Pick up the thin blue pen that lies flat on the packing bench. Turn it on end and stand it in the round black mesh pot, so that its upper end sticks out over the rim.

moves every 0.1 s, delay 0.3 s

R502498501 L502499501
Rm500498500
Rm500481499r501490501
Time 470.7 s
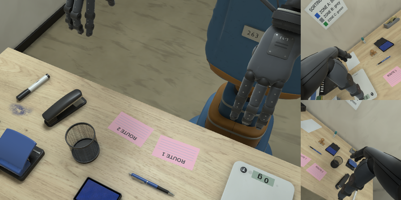C553 R467613397500600500456500410096t517487622i529606624m506607625r482607621e476580496 L547614339500600500544500590096t517513622i529394623m506393625r482393621e633585342

Rm500456486r504458495
Ri500499500m500445464r505437468
Rm500459457r504449449
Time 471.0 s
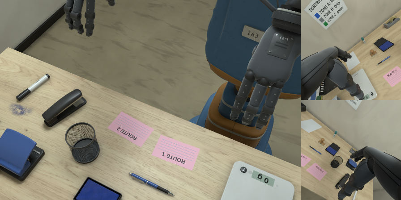C553 R467613397500600500456500410096t517487622i529606624m506607625r482607621e476580496 L547615339500600500544500590096t517513622i529394623m506393625r482393621e633585342

Rm500482469r501477454
hold
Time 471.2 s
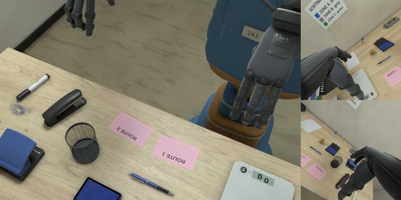C553 R467613397500600500456500410091t517487622i529606624m506584622r484590622e476580496 L547615339500600500544500590096t517513622i529394623m506393625r482393621e633585342

Rm500499494
Ri500499501m500500496r500500498
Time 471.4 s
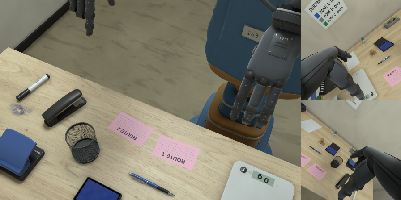C553 R467613397500600500456500410073t517487622i529605624m506548592r487543591e476580496 L547615339500600500544500590096t517513622i529394623m506393625r482393621e633585342

R500508502t500506502i499489502
R498521505t500511502i498484500
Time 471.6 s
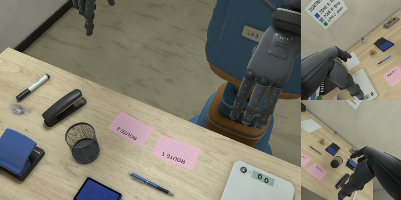C553 R467613397500600500456500410071t517487622i529605624m506544579r487540569e476580496 L547615339500600500544500590096t517513622i529394623m506393625r482393621e633585342

R495534507t500512501
R494543508t500511499i499490492
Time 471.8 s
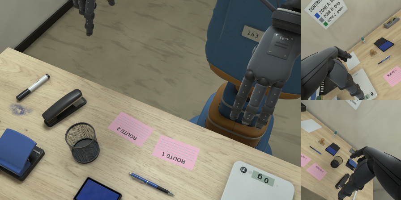C553 R467613397500600500456500410071t517487622i529605624m506544576r487540568e476580496 L547615339500600500544500590096t517513622i529394623m506393625r482393621e633585342

R494547507500501500500t500510494i499489486
R495548506499502499500t500512487i499489486
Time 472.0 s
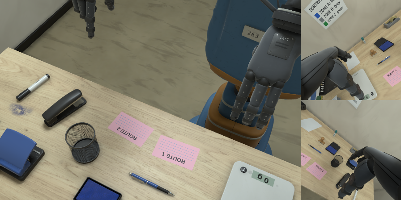C553 R467618398500600500456500410060t517492623i528594625m506544575r487540567e474584497 L548615339500600500544500590096t517513622i529394623m506393625r482393621e633585342

R497548503t500512486i499490492e492540503
R498550499499502498500t500510489i499490497e498517503
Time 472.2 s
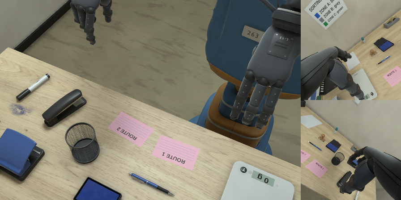C553 R465628400500600500456500410049t517500624i527587622m506544575r487540567e471592499 L547615339500600500544500590096t517513622i529394623m506393625r482393621e633585342

R499550495499503497500t500510495i499495500 L502498500
R502549487499504496500t500509499i499495500
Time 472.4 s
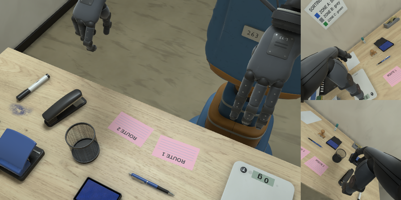C553 R463639401501600499455500411036t517508618i527578611m506544575r487540567e468604500 L547615339500600500544500590096t517513622i529394623m506393625r482393621e633585342

R505542478498505496500t500504500i500496500e490576475
R509530470497505496500e495577465
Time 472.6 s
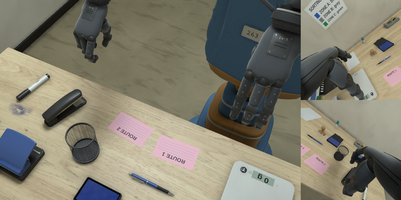C553 R462650400503600498453500412026t517516609i526572609m506544575r487540567e468607501 L547615339500600500544500590096t517513622i529394623m506393625r482393621e633585342

R514519464497505496500t500501500 L502499501
R518511458498505496500t500502500
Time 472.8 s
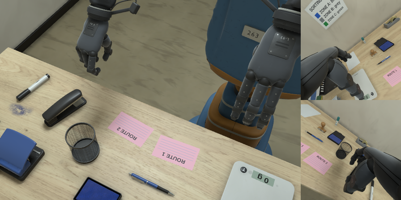C553 R463661397506600498451501413019t517521608i526570609m506544575r487540567e466617498 L548614339500600500544500590096t517513622i529394623m506393625r482393621e633585342

R521505453498505496500t500503500
R522501451498504496500t500502499i500497499m500500499r500500499
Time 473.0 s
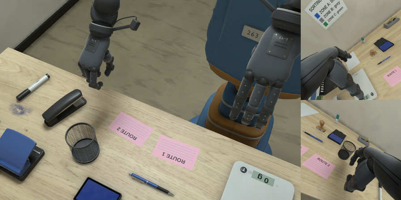C553 R464669390510599495448501415016t517523608i526566609m506544575r487540567e465634491 L547614339500600500544500590096t517513622i529394623m506393625r482393621e633585342

R522500451498504496500i500501500 L501499501
R522503452497505496500t500501500i500501500
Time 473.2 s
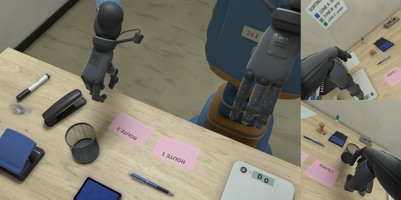C553 R468672381513599493444502417015t517524608i526566609m506544575r487540567e466646480 L547614339500600500544500590096t517513622i529394623m506393625r482393621e633585342

R522507453497504497500
R521513454498503498500m500500501
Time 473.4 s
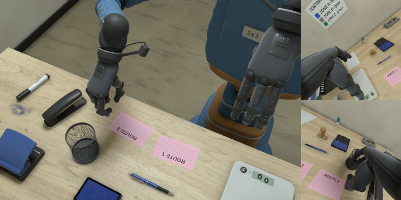C553 R473673370516598492442503419013t517526608i526565609m506544575r487540567e468653467 L548614339500600500544500590096t517513622i529394623m506393625r482393621e633585342

R519520457498503498500
R516528463
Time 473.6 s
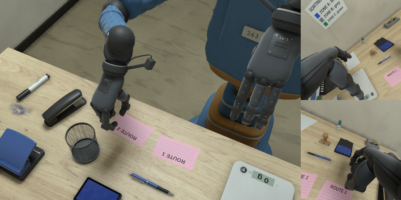C553 R478673359519598489439504421012t517526607i526566609m506544574r487540566e471657455 L547614339500600500544500590096t517513622i529394623m506393625r482393621e633585342

R513533470
R508531479
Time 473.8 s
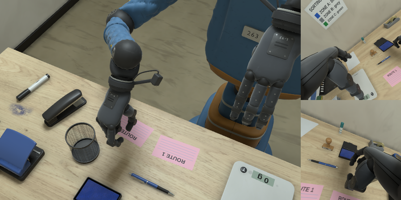C553 R483676348521597488437504422012t517526608i526566609m506544575r487540566e475659445 L547614339500600500544500590096t517513622i529394623m506393625r482393621e633585342

R505526488
R502515495
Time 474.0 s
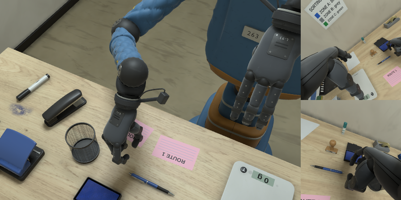C553 R486683339522597487436505423012t517526608i526566609m506544575r487540566e480662438 L547614339500600500544500590096t517513622i529394623m506393625r482393621e633585342

hold
hold
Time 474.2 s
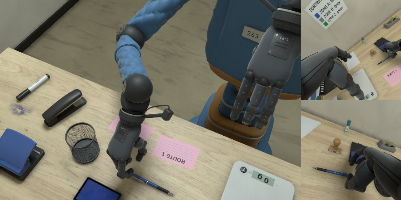C553 R489690334522597487436504423012t517526608i526566609m506544575r487540566e483664434 L547614339500600500544500590096t517513622i529394623m506393625r482393621e633585342

hold
hold
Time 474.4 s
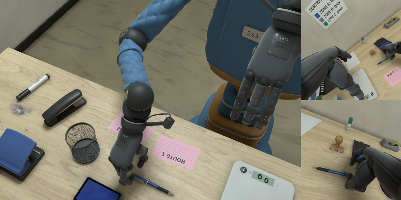C553 R489694332522597487436504423012t517526608i526566609m506544575r487540566e485666434 L547614339500600500544500590096t517513622i529394623m506393625r482393621e633585342

hold
R501497502
hold
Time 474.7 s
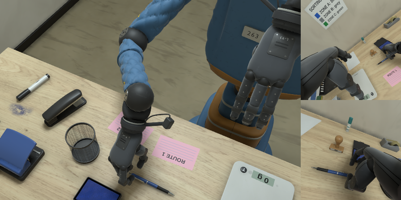C553 R489694332522597486436504423012t517526608i526566609m506544575r487540566e485666434 L547614339500600500544500590096t517513622i529394623m506393625r482393621e633585342

hold
hold
R501508501
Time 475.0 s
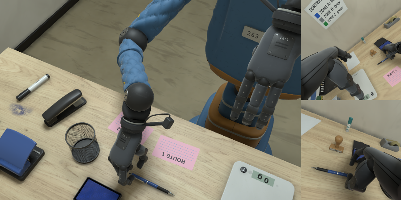C553 R489693332522597486436504423012t517526608i526566609m506544575r487540566e485666434 L547614339500600500544500590096t517513622i529394623m506393625r482393621e633585342

R501517502
R501518502
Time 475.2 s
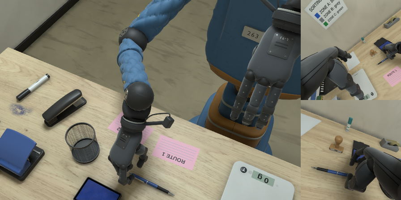C553 R489693333522597486436504423012t517526608i526566609m506544575r487540566e484666434 L547614339500600500544500590096t517513622i529394623m506393625r482393621e633585342

R501515502
R501512501
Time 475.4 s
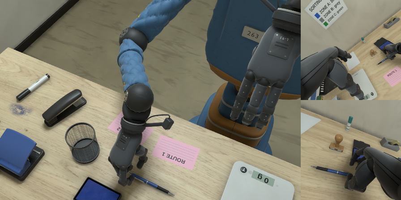C553 R489696333522597486436504423012t517526608i526566609m506544575r487540566e485666435 L547614339500600500544500590096t517513622i529394623m506393625r482393621e633585342

R502509501
hold
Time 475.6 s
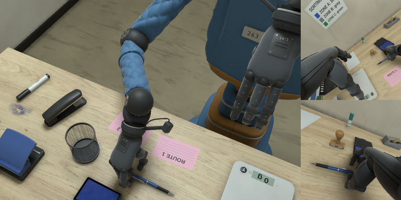C553 R489700333522597486436504423012t517526608i526566609m506544575r487540566e486668436 L547614339500600500544500590096t517513622i529394623m506393625r482393621e633585342

R501500501
hold
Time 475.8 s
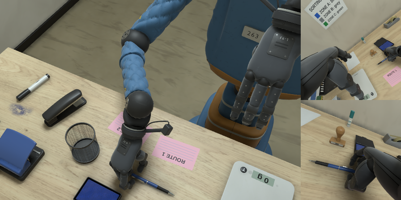C553 R489703333522597486436504423012t517526608i526566609m506544575r487540566e486669436 L547614339500600500544500590096t517513622i529394623m506393625r482393621e633585342

hold
Rt500504500i500495500
hold
Rt500504500i500495500
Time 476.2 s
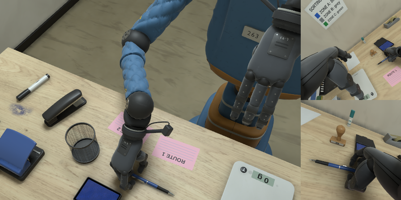C553 R489704333522597486436504423012t517527607i526566609m506544575r487540566e486669437 L548614339500600500544500590096t517513622i529394623m506393625r482393621e633585342

Ri500495500
Ri500495500
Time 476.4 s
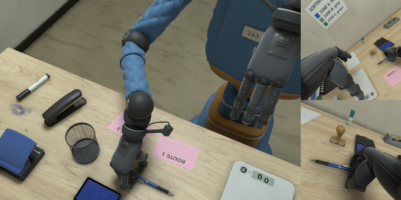C553 R489704333522597486436504423009t518528607i525564609m506544575r487540566e486669437 L548614339500600500544500590096t517513622i529394623m506393625r482393621e633585342

Rt500502500i500495500
Ri500495500
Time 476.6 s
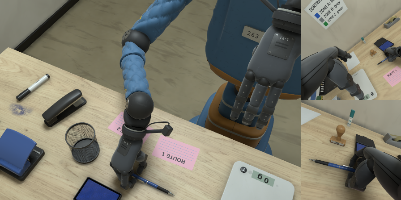C553 R489704333522597486436504423006t518530607i525561609m506544575r487540566e486670437 L547614339500600500544500590096t517513622i529394623m506393625r482393621e633585342

Rt499503500i499495500
Rt499500500i500500499
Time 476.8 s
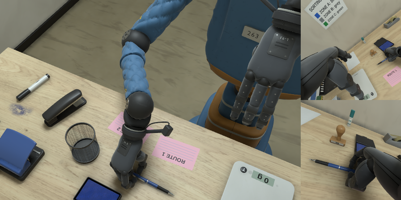C553 R489704333522597486436504423003t518531607i525558609m506544575r487540566e486670437 L547614339500600500544500590096t517513622i529394623m506393625r482393621e633585342

Rt500502499i500499498m500500498r500501499
Rt501503499i500498498m500500497r500500497
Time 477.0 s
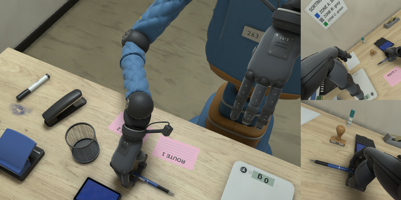C553 R489704333522597486436504423001t518532607i525555609m506544575r487540566e486670437 L547614339500600500544500590096t517513622i529394623m506393625r482393621e633585342

hold
R501495500t500504499i499496499m500500497r500500497
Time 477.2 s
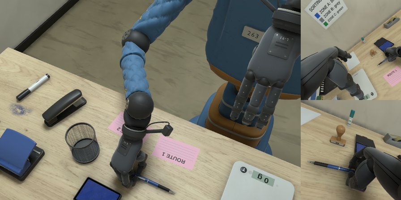C553 R489704333522597486436504423001t517532607i525555609m506544575r487540566e486669437 L548614339500600500544500590096t517513622i529394623m506393625r482393621e633585342

R501489500m500500497r500500497
R500480501t500504499m500500497r500500497e494490496
